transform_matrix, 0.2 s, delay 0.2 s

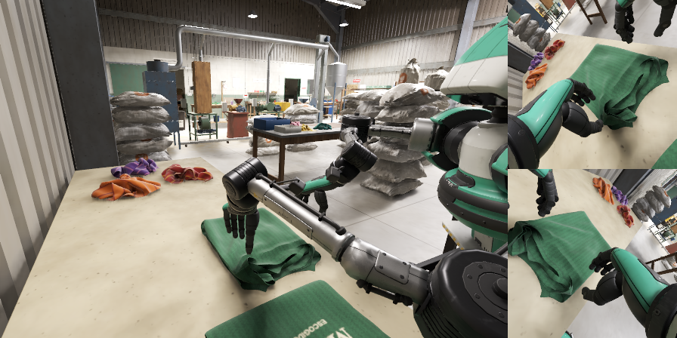R 453 30 934, 1 0 -100, 93 -36 1, 42, tips 16 21 124, 21 77 125, 4 79 125, -13 79 122, -28 81 109. L 580 192 931, -1 0 -100, -43 90 0, 46, tips 15 -18 124, 21 -78 125, 4 -80 125, -12 -79 122, -27 -81 109. Base. Camera 411 680 1268, 29 -91 -29, -95 -31 1
right matrix: 0.359 0.933 0.010 0.453 0.933 -0.359 -0.001 0.030 0.002 0.010 -1.000 0.934; gripper: 0.042; thumb: 0.016 0.021 0.124; index: 0.021 0.077 0.125; middle: 0.004 0.079 0.125; ring: -0.013 0.079 0.122; little: -0.028 0.081 0.109
left matrix: -0.904 -0.427 -0.006 0.580 -0.427 0.904 0.000 0.192 0.006 0.003 -1.000 0.931; gripper: 0.046; thumb: 0.015 -0.018 0.124; index: 0.021 -0.078 0.125; middle: 0.004 -0.080 0.125; ring: -0.012 -0.079 0.122; little: -0.027 -0.081 0.109
base: 0.000 0.000 0.000

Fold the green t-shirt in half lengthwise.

right matrix: 0.367 0.930 0.010 0.452 0.930 -0.367 -0.001 0.052 0.003 0.010 -1.000 0.891; gripper: 0.048; thumb: 0.015 0.016 0.124; index: 0.021 0.079 0.126; middle: 0.004 0.079 0.126
left matrix: -0.905 -0.426 -0.005 0.578 -0.426 0.905 0.001 0.193 0.004 0.003 -1.000 0.887; gripper: 0.048; thumb: 0.015 -0.015 0.124; index: 0.021 -0.078 0.126; middle: 0.004 -0.078 0.126; little: -0.028 -0.081 0.109
